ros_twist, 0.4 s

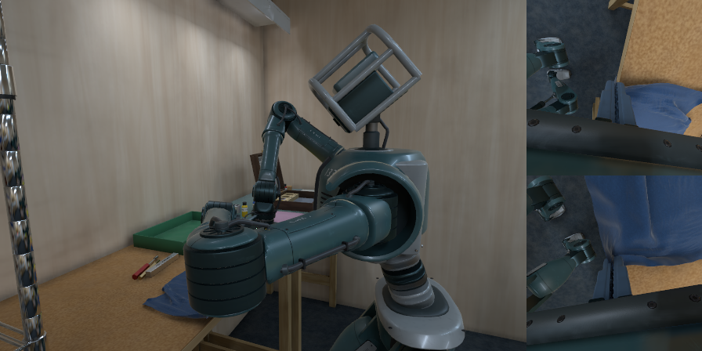R 326 -52 52, 10 -1 -99, 98 -17 11, 2. L 370 206 53, 14 -3 -99, 97 -21 14, 2. Base. Camera 101 801 434, 24 -96 -14, -97 -24 -2

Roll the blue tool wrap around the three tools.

right_twist: {linear: {x: -0.079, y: 0.013, z: -0.070}, angular: {x: 0.03, y: 0.19, z: 0.00}}
right_gripper: {position: 0.003}
left_twist: {linear: {x: -0.083, y: 0.014, z: -0.070}, angular: {x: 0.03, y: 0.20, z: 0.00}}
left_gripper: {position: 0.005}
cmd_vel: {linear: {x: 0.000, y: 0.000}, angular: {z: 0.000}}
